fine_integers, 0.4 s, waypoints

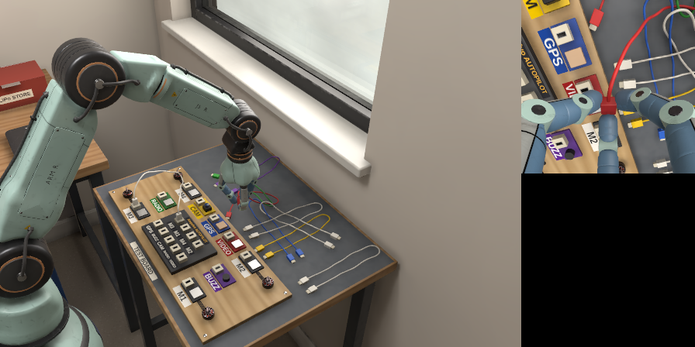R 456 -152 121, 5 7 -100, 36 -93 -5, 14, tips 0 -14 146, 12 8 146, -14 8 147. Base. Camera -279 -744 934, 64 46 -61, 58 -81 0
45591,-15161,12122,-30252,-5596,-1038,1379,0,-1390,14626,1231,764,14627,-1410,819,14680,0,0,0

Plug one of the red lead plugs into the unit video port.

42412,-16641,9828,-27870,-9612,-2302,32,0,-406,14139,-41,-119,13856,-18,46,13885,-3,1,0
